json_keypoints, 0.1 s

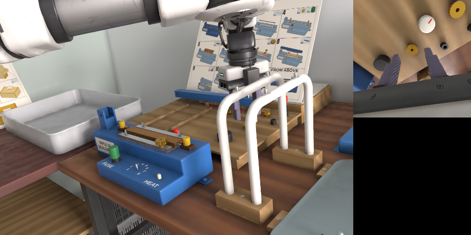R 794 -115 46, 0 0 -100, 84 -54 0, 46. Base. Camera 113 -473 328, 71 62 -33, 60 -78 -15
{"arm": {"points": [794.1, -114.6, 166.1, 765.7, -97.2, 46.1, 821.5, -132.8, 46.0]}, "base": [0.0, 0.0, 0.000]}

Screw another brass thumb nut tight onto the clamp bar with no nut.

{"arm": {"points": [793.1, -115.1, 162.1, 765.8, -97.0, 42.0, 821.2, -133.1, 42.2]}, "base": [0.0, -0.1, 0.000]}
